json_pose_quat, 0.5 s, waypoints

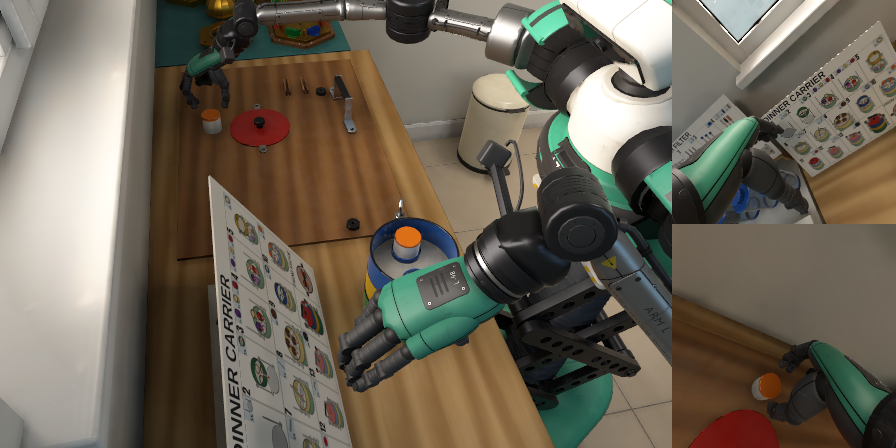R 719 -463 79, -2 2 -100, 97 -26 -2, 53, tips 15 13 124, 24 81 125, 7 81 125, -10 40 66, -21 39 59. L 505 334 315, 0 0 -100, -100 0 0, 96, tips 15 12 123, 21 -106 124, 4 -106 125, -13 -107 122, -28 -104 102. Base. Camera 635 591 802, -14 -66 -74, -98 18 2
{"right": {"position": [0.719, -0.463, 0.079], "rotation": [0.012, -0.794, -0.608, 0.003], "gripper": 0.053, "thumb": [0.015, 0.013, 0.124], "index": [0.024, 0.081, 0.125], "middle": [0.007, 0.081, 0.125], "ring": [-0.010, 0.040, 0.066], "little": [-0.021, 0.039, 0.059]}, "left": {"position": [0.505, 0.334, 0.315], "rotation": [0.000, 0.707, -0.707, 0.000], "gripper": 0.096, "thumb": [0.015, 0.012, 0.123], "index": [0.021, -0.106, 0.124], "middle": [0.004, -0.106, 0.125], "ring": [-0.013, -0.107, 0.122], "little": [-0.028, -0.104, 0.102]}, "base": [0.000, 0.000, 0.000]}

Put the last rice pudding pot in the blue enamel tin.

{"right": {"position": [0.720, -0.458, 0.040], "rotation": [0.006, -0.794, -0.608, -0.003]}}
